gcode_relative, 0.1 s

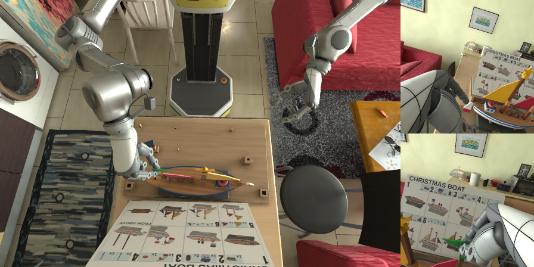R 843 -113 1211, 12 40 -91, 99 -15 6, 0, tips 17 43 133, 18 55 135, 7 48 68, -11 47 60. L 646 250 1184, 27 -72 -64, -94 -35 0, 28, tips 14 -20 134, 16 -81 136, 7 -47 80, -11 -44 71. Base. Camera 931 9 1767, -33 0 -94, -2 100 0

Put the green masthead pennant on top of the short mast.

T1 G91 G1 X1.2 Y0.1 Z-1.3
T2 G91 G1 X0.0 Y0.0 Z0.0 A0.0 B0.0 C0.0 S27.9
